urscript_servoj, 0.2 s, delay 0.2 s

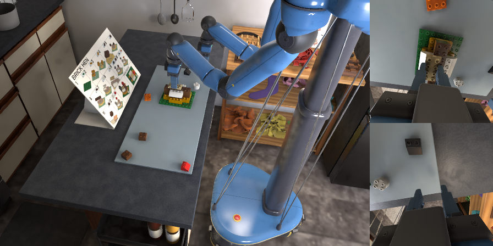R joints 20 -3 117 0 -113 -20, 383 -325 987, 0 0 -100, 0 -100 0, 41. L joints -35 26 83 0 -109 34, 496 -72 1019, 0 1 -100, -2 -100 -1, 25. Torso joints 820. Base. Camera 251 1058 1910, 12 -70 -71, -98 -19 2
servoj([0.3415, -0.0605, 2.0356, -0.0049, -1.9740, -0.3439]) # right
rq_move(143) # right
servoj([-0.6075, 0.4567, 1.4429, -0.0062, -1.8998, 0.5848]) # left
rq_move(189) # left
set_torso([0.820])
set_base([0.000, 0.000, 0.0000])

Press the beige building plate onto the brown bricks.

servoj([-0.6385, 0.4591, 1.4082, 0.0044, -1.8688, 0.6124]) # left
rq_move(255) # left
set_base([0.000, 0.000, -0.0002])
